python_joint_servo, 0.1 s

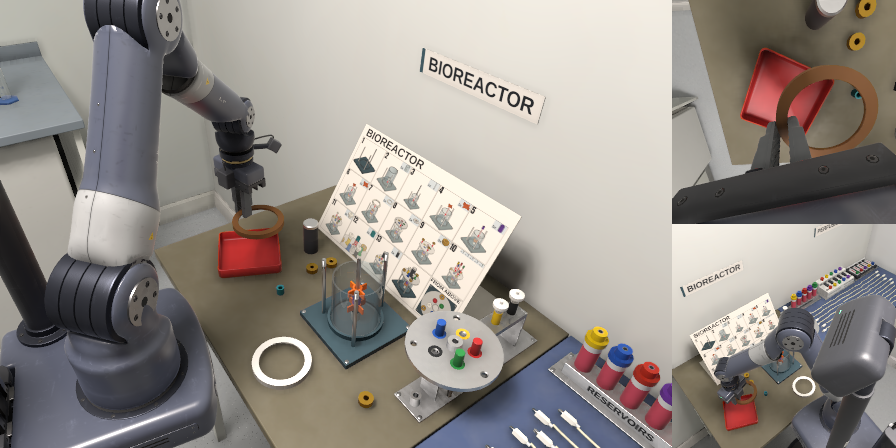R joints -50 37 94 0 50 27, 335 330 135, 0 -1 -100, 40 -91 1, 13. Torso joints 577. Base. Camera 132 -557 772, 35 72 -60, 91 -42 2
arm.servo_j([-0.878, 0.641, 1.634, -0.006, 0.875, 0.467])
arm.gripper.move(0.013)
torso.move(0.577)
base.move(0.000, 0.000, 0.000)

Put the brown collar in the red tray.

arm.servo_j([-0.940, 0.752, 1.613, 0.001, 0.779, 0.472])
arm.gripper.move(0.009)
